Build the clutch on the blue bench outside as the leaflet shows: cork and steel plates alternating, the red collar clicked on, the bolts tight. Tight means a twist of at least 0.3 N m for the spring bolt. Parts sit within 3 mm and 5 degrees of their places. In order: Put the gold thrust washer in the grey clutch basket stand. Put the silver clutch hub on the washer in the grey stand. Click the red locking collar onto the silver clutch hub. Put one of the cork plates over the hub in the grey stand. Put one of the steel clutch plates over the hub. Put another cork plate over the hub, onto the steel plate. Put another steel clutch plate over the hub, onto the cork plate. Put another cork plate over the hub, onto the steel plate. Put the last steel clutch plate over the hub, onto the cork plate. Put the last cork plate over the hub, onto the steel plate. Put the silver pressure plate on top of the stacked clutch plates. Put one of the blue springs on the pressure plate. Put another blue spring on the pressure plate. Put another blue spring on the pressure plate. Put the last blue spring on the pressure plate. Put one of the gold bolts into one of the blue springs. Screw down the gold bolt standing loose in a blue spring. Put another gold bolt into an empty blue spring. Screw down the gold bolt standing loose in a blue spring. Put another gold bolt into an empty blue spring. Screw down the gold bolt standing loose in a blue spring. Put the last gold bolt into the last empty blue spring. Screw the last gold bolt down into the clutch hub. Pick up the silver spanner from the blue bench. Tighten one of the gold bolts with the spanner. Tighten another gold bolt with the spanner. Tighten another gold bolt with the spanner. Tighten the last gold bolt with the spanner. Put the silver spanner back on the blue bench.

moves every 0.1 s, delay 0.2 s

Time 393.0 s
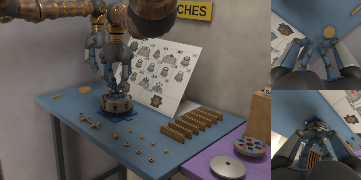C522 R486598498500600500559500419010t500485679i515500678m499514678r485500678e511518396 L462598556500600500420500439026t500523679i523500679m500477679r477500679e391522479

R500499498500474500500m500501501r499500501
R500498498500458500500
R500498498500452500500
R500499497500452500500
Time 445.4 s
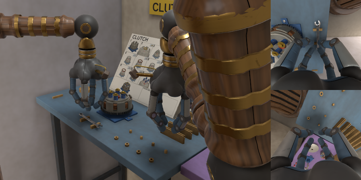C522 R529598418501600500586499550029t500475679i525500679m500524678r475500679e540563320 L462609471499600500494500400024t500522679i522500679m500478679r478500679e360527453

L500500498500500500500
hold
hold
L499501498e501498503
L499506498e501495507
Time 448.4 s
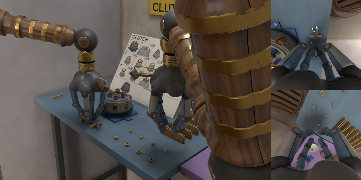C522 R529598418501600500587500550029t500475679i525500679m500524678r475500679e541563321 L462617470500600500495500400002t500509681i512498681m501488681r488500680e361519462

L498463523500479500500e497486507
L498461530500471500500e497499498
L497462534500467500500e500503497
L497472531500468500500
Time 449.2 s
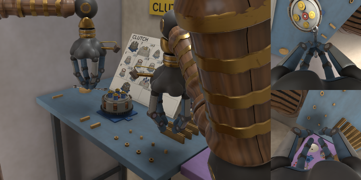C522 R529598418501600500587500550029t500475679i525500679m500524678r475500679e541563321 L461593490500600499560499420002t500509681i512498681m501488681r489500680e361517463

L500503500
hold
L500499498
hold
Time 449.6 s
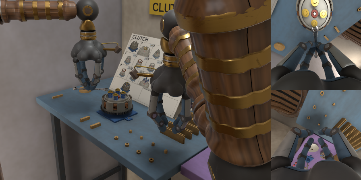C522 R529598418501600500587500550029t500475679i525500679m500524678r475500679e540563320 L461596492500600499567500426002t500509681i512498681m501488681r489500680e361519462

L500502499501502500500
L501506500501505499500
L502506500501506499500
L504502500
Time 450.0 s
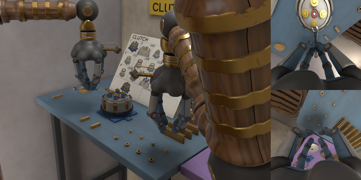C522 R529598418501600500587500550029t500475679i525500679m500524678r475500679e540563321 L461597492500600500564500424002t500509681i512498681m501488681r489500680e361519462

L505499500
L506499500
L506500499
L505499499
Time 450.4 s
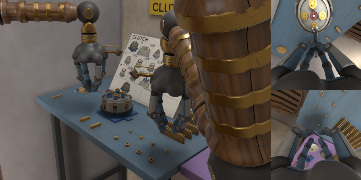C522 R529598418501600500587500550029t500475679i525500679m500524678r475500679e540563321 L462598492501600500562500422002t500509681i512498681m501488681r489500680e363519463

L504499502500505500500e505494509
L503499507500514500500
L503499509500520500500
L503499510500522500500
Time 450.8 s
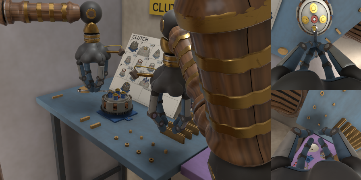C522 R529598418501600500586500550029t500475679i525500679m500524678r475500679e540562321 L464598493500600500558500418002t500509681i511498681m501488681r488500680e364517466

L504499510500522500500
L505499509500522500500
L506499508500522500500e508484517
L507499507501521500500e508484516
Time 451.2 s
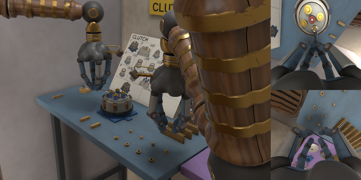C522 R529598418501600500587500550029t500475679i525500679m500524678r475500679e540562320 L466598498500600500528500404002t500509681i511498681m501488681r488500681e367511473

L508499507500521499500
L508499506500522499500
L507499504500516500500
L504498501500507500500
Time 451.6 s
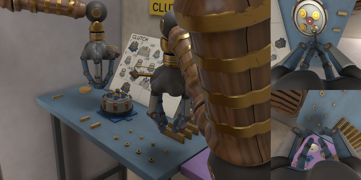C522 R529598418501600500587500550029t500475679i525500679m500524678r475500679e540562320 L469598502501600499496499400002t500509681i511498681m501488681r488500681e370504479

hold
hold
L498499495501493500500
L497499493501488500500
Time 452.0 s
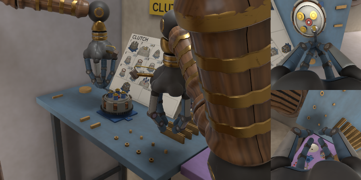C522 R529598418501600500587500550029t500475679i525500679m500524678r475500679e540563320 L470598503500600499485499401002t500509681i511498681m501488681r488500681e371503480

L497499494500491499500
L499499497
hold
hold
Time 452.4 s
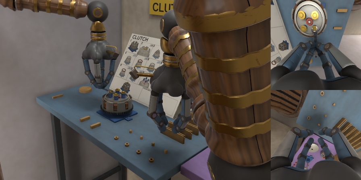C522 R529598418501600500587500550029t500475679i525500679m500524678r475500679e540563320 L469598502501600500496500400002t500509681i511498681m501488681r488500680e369505478

L496498500
L492497502
L492495503e496494501
L495493502
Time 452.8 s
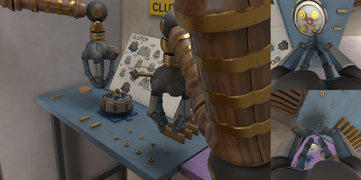C522 R529598418501600500587500550029t500475679i525500679m500524678r475500679e540562320 L468598503501600500496500400002t500509681i511498681m501488681r488500680e368505477

L497493501500501500500
L499496501500502500500
L500498500500502501500
hold
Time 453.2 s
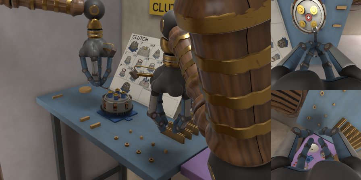C522 R529598418501600500587500550029t500475679i525500679m500524678r475500679e541563321 L466596504501600500495500400002t500509681i511498681m501488681r488500680e367503478

hold
hold
L500503498
L500507497501499500500
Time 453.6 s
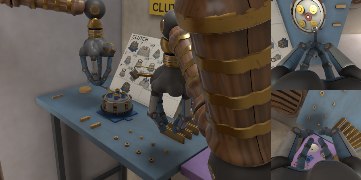C522 R529598418501600500587500550029t500475679i525500679m500524678r475500679e541563321 L466596504500600500494500400002t500509681i511498681m501488681r488500680e367502478

L502505496
L504501496
L505499496
L505499496
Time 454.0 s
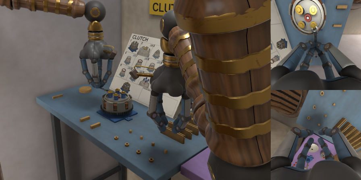C522 R529598418501600500587500550029t500475679i525500679m500524678r475500679e540563321 L467598503500600500495500400002t500509681i511498681m501488681r488500680e368504478

L505499496
L505499496500501500500
L507499500500509500500
L508499504500518500500
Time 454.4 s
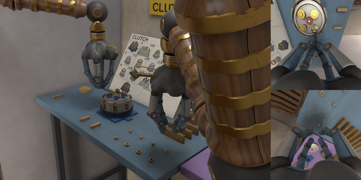C522 R529598418501600500587500550029t500475679i525500679m500524678r475500679e540563321 L469598502500600500494500400002t500509681i511498681m501488681r488500681e370505478

L510499505500523500500e513486515
L512499504500523500500e514486515
L512499503500523500500e514489513
L513499502500523499500e513490512
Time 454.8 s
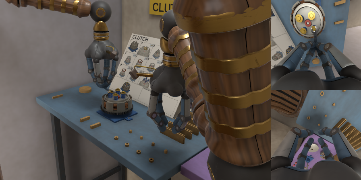C522 R529598418501600500586500550029t500475679i525500679m500524678r475500679e540563320 L472598505500600500465500406001t500509681i511498680m500488681r488500681e374500484

L513499501500523499500
L514499499500524499500
L514499498500524499500
L513499497500522500500
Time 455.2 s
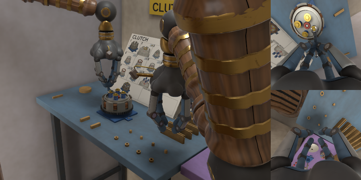C522 R529598418501600500586500550029t500475679i525500679m500524678r475500679e540563321 L477598507500600500435500424001t500509681i511498680m500488681r488501681e380495488

L510498496500514499500
hold
L503499496
hold
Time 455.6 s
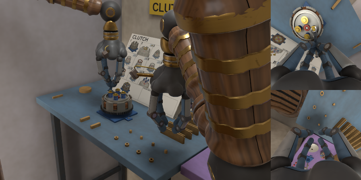C522 R529598418501600500586500550029t500475679i525500679m500524678r475500679e540563320 L480598507500600500421500439001t500509681i511498680m500488680r488501681e383493491

L502499496500499499500
L500499496500494499500
L497499496499490499500e497503497
L498499496499492499500
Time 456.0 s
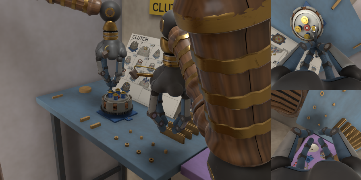C522 R529598418501600500587500550029t500475679i525500679m500524678r475500679e540563320 L480598507500600501423500436001t500509681i511498680m500488681r488501681e382494490

hold
L501499497500499500500
L501499497
hold
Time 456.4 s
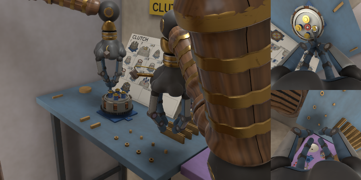C522 R529598418501600500587500550029t500475679i525500679m500524678r475500679e540563320 L479598507500600500428500431002t500509681i511498680m501488681r488500681e382494490

hold
L499498502
L498497506
L498494507
L501491506500502500500
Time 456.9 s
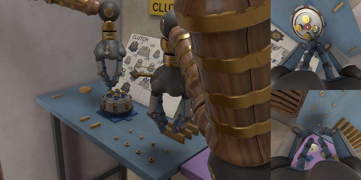C522 R529598418501600500587500550029t500475679i525500679m500524678r475500679e540563320 L479598508500600500428500431001t500509681i511498681m501488681r488500681e381494490

L509492506500509500500
L518496506500517500500
L528499507500524500500
L532499508500528500500e536492516
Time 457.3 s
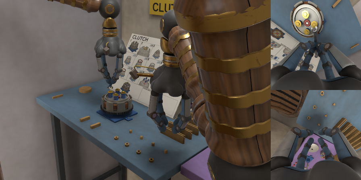C522 R529598418501600500587500550029t500475679i525500679m500524678r475500679e540563320 L481595511500600500422500438001t500509681i511498681m501488681r488501681e386491492

L526499506501523500500e529493512
L517499503501515499500e519496507
L507499501500507499500e509499503
Le504501501
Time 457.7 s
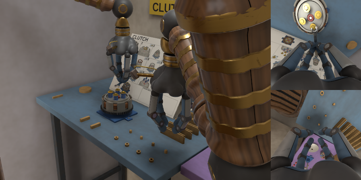C522 R529598418501600500587500550029t500475679i525500679m500524678r475500679e540563320 L493596514500600500405500469001t500509681i511498681m501488681r488500681e397488497

L499498499
hold
L500500498501500500500
L500503499
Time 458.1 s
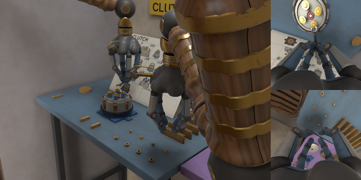C522 R529598418501600500586500550029t500475679i525500679m500524678r475500679e540563320 L494596514500600499404500472001t500509681i511498681m501488681r488500681e398488497

L499506499501500500500
L498505497
L498502494
L499499493
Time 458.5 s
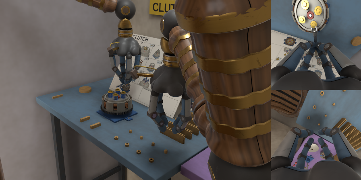C522 R529598418501600500587500550029t500475679i525500679m500524678r475500679e540563320 L494598515500600500404500473001t500509681i511498681m501488681r488500681e398490497

L499499493
L499499492
L500499492500502500500
L504499493500509500500
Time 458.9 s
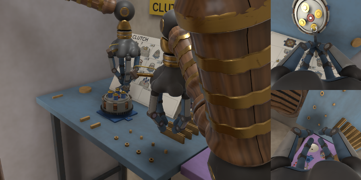C522 R529598418501600500587500550029t500475679i525500679m500524678r475500679e540563320 L493598512500600501404501472001t500509681i511498681m500488681r488500681e397490497

L508499493500517500500
L509499491500521500500
L509499490500522500500e514492506
L509499489500522500500
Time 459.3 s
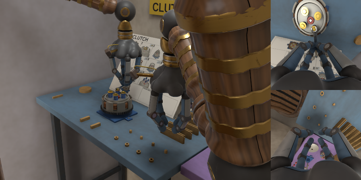C522 R529598418501600500587500550029t500475679i525500679m500524678r475500679e540563320 L495598510500600501401501489001t500509681i511498680m500488681r488501681e399489498

L508499488500522500500
L507499488500522500500
L506499487500522500500
L505499486500522500500
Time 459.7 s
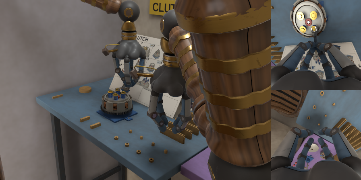C522 R529598418501600500587500550029t500475679i525500679m500524678r475500679e540563320 L499598507501600501402500522001t500509681i511498680m500488681r488501681e403485499

L504499487500521500500
L503499490499513500500
hold
hold
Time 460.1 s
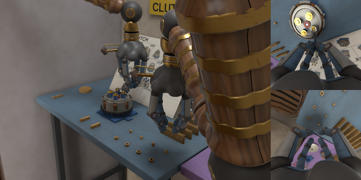C522 R529598418501600500587500550029t500475679i525500679m500524678r475500679e540563320 L501598503501600501413500550001t500509681i511498680m500488680r488501681e406484500

hold
L498499498500494500500e502501500
L497499501500489500500
L498499501499492500500
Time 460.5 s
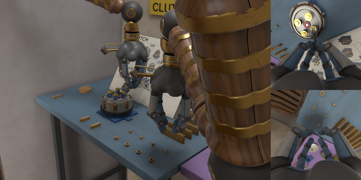C522 R529598418501600500587500550029t500475679i525500679m500524678r475500679e540563320 L501598503501600501412500548001t500509681i511498680m500488681r488501681e406484500

hold
hold
hold
L503499500
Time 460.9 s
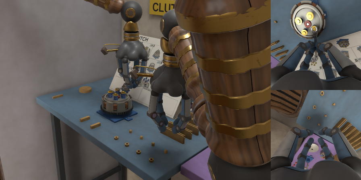C522 R529598418501600500587500550029t500475679i525500679m500524678r475500679e540563320 L500598504501600501409501542001t500509681i511498681m501488681r488500681e405484500

L507498503
L507495504
L505492502500498500500
L503492500501492500500
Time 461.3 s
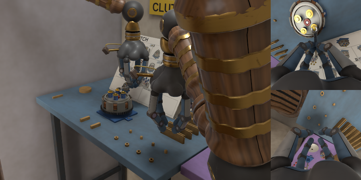C522 R529598418501600500586500550029t500475679i525500679m500524678r475500679e540563320 L502597505501600500409500542001t500509681i511498681m501488681r488501681e407484500

L502495499501485500500
L502498498500478500500e502506499
L501499497500474500500
L501499497500479500500
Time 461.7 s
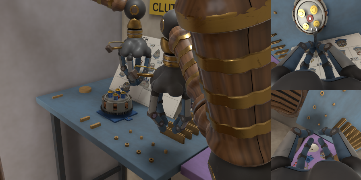C522 R529598418501600500587500550029t500475679i525500679m500524678r475500679e540563320 L504596505500600501401500517001t500509681i511498681m500488681r488501681e407485500

L501499498500486500500
L500499498
hold
hold
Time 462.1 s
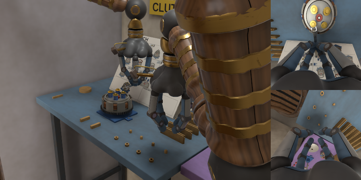C522 R529598418501600500587500550029t500475679i525500679m500524678r475500679e540563320 L504596505500600501400500499001t500509681i511498681m500488681r488501681e407488499

hold
L501503498500502500500
L502507497500504499500
L501505496500504499500
L498501495
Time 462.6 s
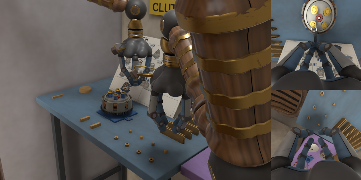C522 R529598418501600500587500550029t500475679i525500679m500524678r475500679e540563320 L504597505500600500400500501001t500509681i511498681m500488681r488501681e407489499

L497499494
L497499493
L497499493
L498499493501501500500e502498501
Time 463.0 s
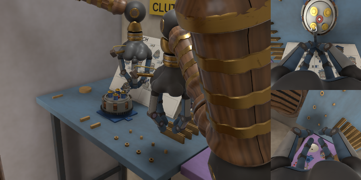C522 R529598418501600500587500550029t500475679i525500679m500524678r475500679e540563320 L504598503501600500400501504001t500509681i511498681m500488681r488501681e406489499

L502499492500508500500e507494503
L506499491500517500500e510495503
L507499489500521500500e511496503
L506499488500521500500e510496503
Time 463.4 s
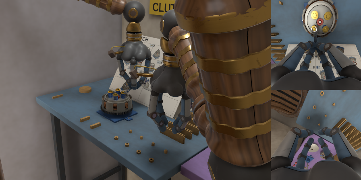C522 R529598418501600500587500550029t500475679i525500679m500524678r475500679e540563320 L504598501501600501401501512001t500509681i511498680m500488681r488501681e407487500

L506499487500521500500e510495503
L505499487500522500500e510495503
L504499486500522500500e510494503
L503499486499522500500r522499486
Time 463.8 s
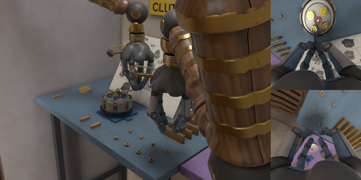C522 R529598418501600500587500550029t500475679i525500679m500524678r475500679e540563320 L506598497501600501410500543001t500509681i511498680m500488681r488501681e411484501

L502499485499522500500
L501499486499520500500
L500499490500513500500
hold
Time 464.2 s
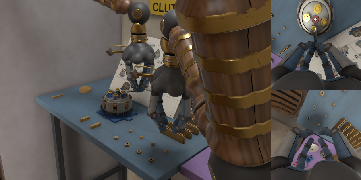C522 R529598418501600500587500550029t500475679i525500679m500524678r475500679e540563320 L508598492501600500428501569001t500509681i511498680m500488680r488501681e414482502

L499499495499501500500
hold
L499499497499499500500
L499499499499494500500
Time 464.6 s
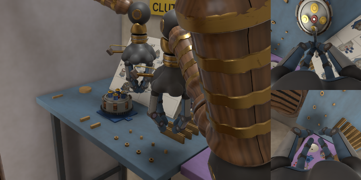C522 R529598418501600500587500550029t500475679i525500679m500524678r475500679e540563320 L508598491501600501433500574001t500509681i511498680m500488680r488501681e414481502

L499499502500489500500
L499499502500492500500
hold
hold
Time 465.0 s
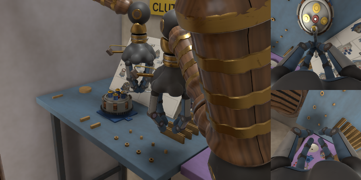C522 R529598418501600500587500550029t500475679i525500679m500524678r475500679e540563320 L508598492501600501426501567001t500509681i511498681m501488681r488501681e413483502

hold
L504499500
L508498502
L509494501
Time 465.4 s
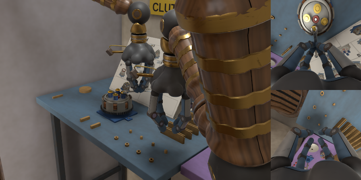C522 R529598418501600500587500550029t500475679i525500679m500524678r475500679e540563320 L508598493501600500426501567001t500509681i511498681m500488681r488501681e413483502

L506491499e507494502
L500492494500505500500
L494495487500510500500
L488498478500515500500
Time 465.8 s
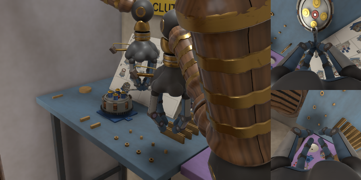C522 R529598418501600500587500550029t500475679i525500679m500524678r475500679e540562320 L510596493501600500428501569001t500509681i511498681m500488681r488501681e416481502

L485500474500519500500
L487500477500516500500
L492499485500511500500
L496499492
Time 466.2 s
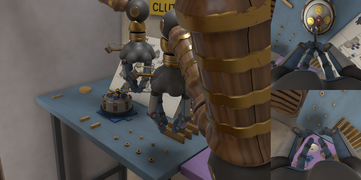C522 R529598418501600500587500550029t500475679i525500679m500524678r475500679e540562320 L505596483501600500446501584001t500509681i511498681m500488681r488501681e412479502

hold
hold
hold
L500504499500502501500
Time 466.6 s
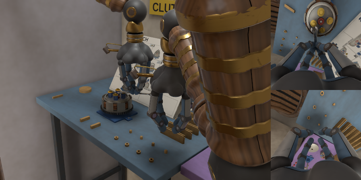C522 R529598418501600500587500550029t500475679i525500679m500524678r475500679e540562320 L504596482501600500450501586001t500509681i511498681m500488681r488501681e412479502

L499508499501503501500
L497506498
L495501499
L494499499e500498500
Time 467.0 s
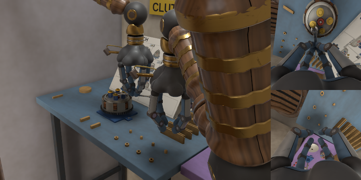C522 R529598418501600500587500550029t500475679i525500679m500524678r475500679e540562320 L503598482500600500452500588001t500509681i511498680m500488681r488501681e413480502

L494499498
L494499498
L494499498500502500500
L495499494500509501500
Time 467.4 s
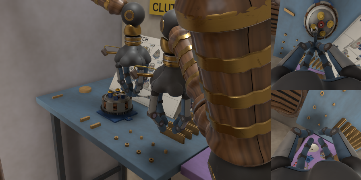C522 R529598418501600500587500550029t500475679i525500679m500524678r475500679e540562320 L501598482500600500452500588001t500509681i511498680m500488681r488501681e411479502

L496499490500517501500
L496499488500521500500
L495499488500521500500
L494499488500521500500
